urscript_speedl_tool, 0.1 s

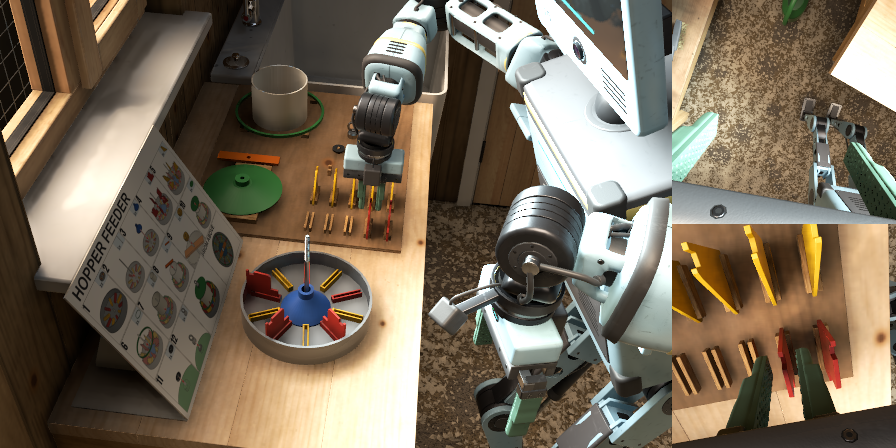R 104 1013 1194, 0 100 0, 99 0 -12, 22. L 201 685 521, 0 100 0, -15 0 99, 110. Base. Camera 1082, 2 67 74, 100 -4 0

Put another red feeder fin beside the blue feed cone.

speedl(in_tool([-0.002, 0.007, 0.020, 0.00, 0.00, 0.00]), a=5) # right
rq_move(254) # right
speedl(in_tool([0.000, 0.000, 0.000, 0.00, 0.00, 0.00]), a=5) # left
rq_move(0) # left
set_base([0.000, 0.000, 0.00])
